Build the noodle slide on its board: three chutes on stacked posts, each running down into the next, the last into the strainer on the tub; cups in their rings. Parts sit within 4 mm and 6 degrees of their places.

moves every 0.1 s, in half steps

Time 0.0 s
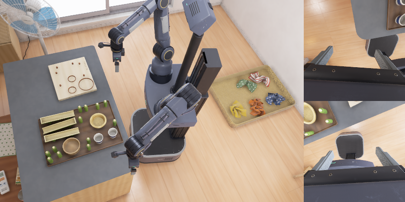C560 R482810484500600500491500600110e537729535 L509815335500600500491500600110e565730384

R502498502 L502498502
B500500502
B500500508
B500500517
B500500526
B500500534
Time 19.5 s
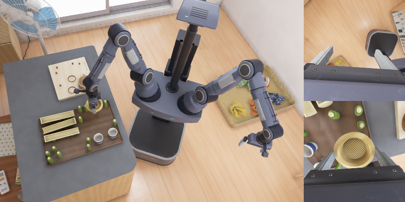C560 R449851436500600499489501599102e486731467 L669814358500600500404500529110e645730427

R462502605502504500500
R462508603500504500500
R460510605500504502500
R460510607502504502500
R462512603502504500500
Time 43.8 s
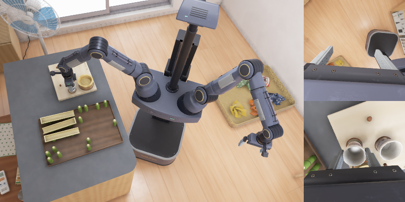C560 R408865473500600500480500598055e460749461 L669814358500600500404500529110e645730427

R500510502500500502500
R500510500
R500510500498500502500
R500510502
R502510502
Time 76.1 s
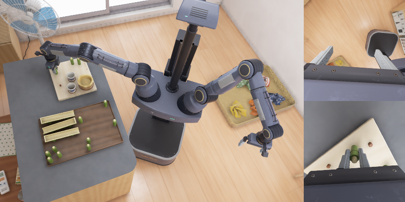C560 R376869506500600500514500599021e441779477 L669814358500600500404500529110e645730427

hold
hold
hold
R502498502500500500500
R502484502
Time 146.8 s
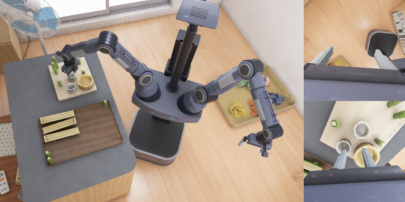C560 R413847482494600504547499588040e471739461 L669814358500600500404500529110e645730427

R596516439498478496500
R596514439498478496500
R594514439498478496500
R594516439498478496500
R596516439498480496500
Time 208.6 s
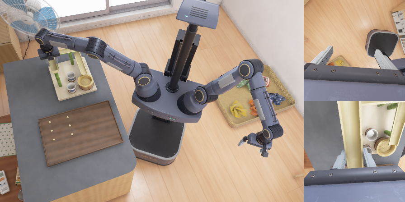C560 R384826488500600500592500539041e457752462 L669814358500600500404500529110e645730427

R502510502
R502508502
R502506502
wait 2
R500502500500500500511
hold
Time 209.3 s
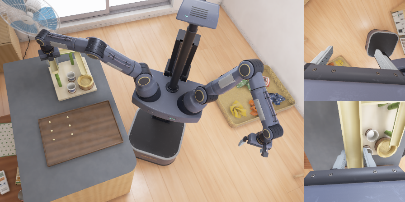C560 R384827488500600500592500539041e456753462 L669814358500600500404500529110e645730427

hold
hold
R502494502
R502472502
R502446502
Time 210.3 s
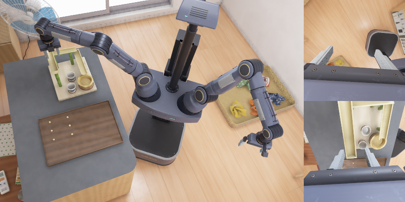C560 R391803487499600500592501539052e466743464 L669814358500600500404500529110e645730427

R584450489
R572466491
R552478494
R526490497
hold
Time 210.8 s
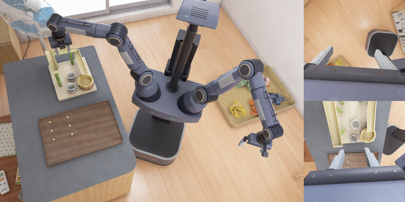C560 R406795484499600500592501540052e483732469 L669814358500600500404500529110e645730427

hold
hold
hold
hold
hold
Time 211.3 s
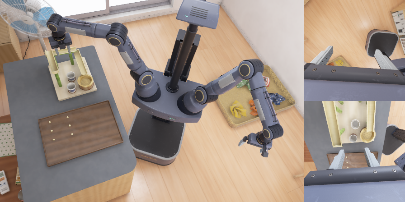C560 R406795484500600500592500540052e483732469 L669814358500600500404500529110e645730427

hold
hold
hold
hold
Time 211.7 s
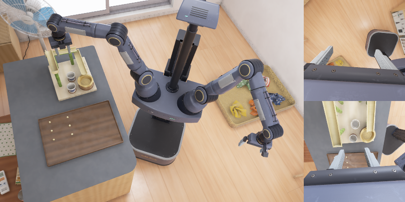C560 R406795484500600500592500540052e483732469 L669814358500600500404500529110e645730427

hold
hold
hold
R502498502
done
